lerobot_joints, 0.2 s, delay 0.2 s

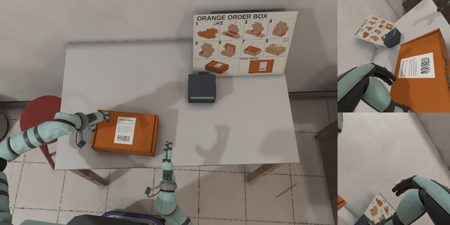R joints 1 38 -32 130 -57 -53 103, 452 -199 146, 91 1 -42, 42 1 91, 67, tips 12 -1 104, 18 79 105, 4 79 105. L joints 63 47 -48 105 82 -82 44, 527 81 144, 0 3 -100, -73 68 2, 57, tips 13 -4 105, 18 -74 105, 3 -74 105. Torso joints 227. Base. Camera 186 -262 1326, 34 6 -94, 12 -99 -3
{"right_j1.pos": 0.5, "right_j2.pos": 38.4, "right_j3.pos": -32.2, "right_j4.pos": 130.1, "right_j5.pos": -56.7, "right_j6.pos": -52.8, "right_j7.pos": 102.5, "right_grip.pos": 84, "right_thumb_x.pos": 12.2, "right_thumb_y.pos": -1.1, "right_thumb_z.pos": 104.3, "right_index_x.pos": 17.6, "right_index_y.pos": 78.9, "right_index_z.pos": 105.3, "right_middle_x.pos": 3.7, "right_middle_y.pos": 79.0, "right_middle_z.pos": 105.2, "left_j1.pos": 63.4, "left_j2.pos": 46.7, "left_j3.pos": -48.1, "left_j4.pos": 105.4, "left_j5.pos": 82.3, "left_j6.pos": -81.6, "left_j7.pos": 44.4, "left_grip.pos": 70, "left_thumb_x.pos": 12.5, "left_thumb_y.pos": -4.4, "left_thumb_z.pos": 104.8, "left_index_x.pos": 17.8, "left_index_y.pos": -73.5, "left_index_z.pos": 105.1, "left_middle_x.pos": 3.3, "left_middle_y.pos": -73.6, "left_middle_z.pos": 105.4, "t1.pos": 227.2, "forward.pos": 0.0, "left.pos": 0.0, "turn_left.pos": 0.0}

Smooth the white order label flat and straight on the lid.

{"right_j1.pos": 0.5, "right_j2.pos": 38.5, "right_j3.pos": -32.3, "right_j4.pos": 130.2, "right_j5.pos": -56.8, "right_j6.pos": -52.8, "right_j7.pos": 102.6, "right_grip.pos": 84, "right_thumb_x.pos": 12.3, "right_thumb_y.pos": -1.0, "right_thumb_z.pos": 104.4, "right_index_x.pos": 17.5, "right_index_y.pos": 79.1, "right_index_z.pos": 105.2, "right_middle_x.pos": 3.7, "right_middle_y.pos": 79.2, "right_middle_z.pos": 105.3, "left_j1.pos": 68.4, "left_j2.pos": 32.4, "left_j3.pos": -52.2, "left_j4.pos": 88.9, "left_j5.pos": 94.3, "left_j6.pos": -79.6, "left_j7.pos": 13.2, "left_grip.pos": 70, "left_thumb_x.pos": 12.8, "left_thumb_y.pos": -5.4, "left_thumb_z.pos": 104.6, "left_index_x.pos": 17.8, "left_index_y.pos": -73.7, "left_index_z.pos": 105.1, "left_middle_x.pos": 3.3, "left_middle_y.pos": -73.8, "left_middle_z.pos": 105.4, "t1.pos": 227.2, "forward.pos": 0.0, "left.pos": 0.0, "turn_left.pos": 0.0}
